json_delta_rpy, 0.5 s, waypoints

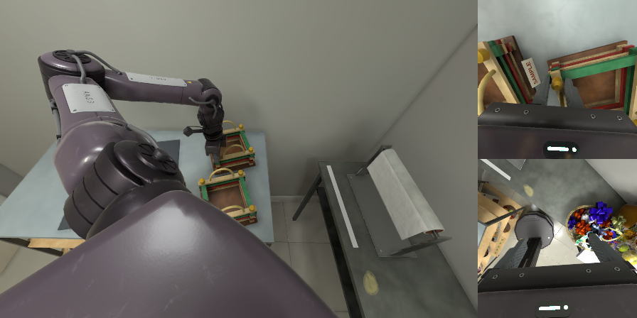R 380 -342 415, 0 0 -100, 0 -100 0, 110. L 339 482 98, 1 0 -100, 69 72 0, 26. Base. Head 50 52. Camera 101 58 696, 39 47 -79, 77 -64 0

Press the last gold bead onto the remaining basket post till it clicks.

{"right": {"position": {"x": 0.8, "y": 0.8, "z": -0.2}, "rotation": {"roll": 0.0, "pitch": 0.1, "yaw": 0.0}}, "left": {"position": {"x": -0.4, "y": 0.4, "z": 16.2}, "rotation": {"roll": -0.2, "pitch": 0.0, "yaw": 0.0}, "grip": 0.29}, "base": {"forward": 0.1, "left": 0.0, "turn_left": 0.0}, "head": {"pan": -0.1, "tilt": 0.0}}
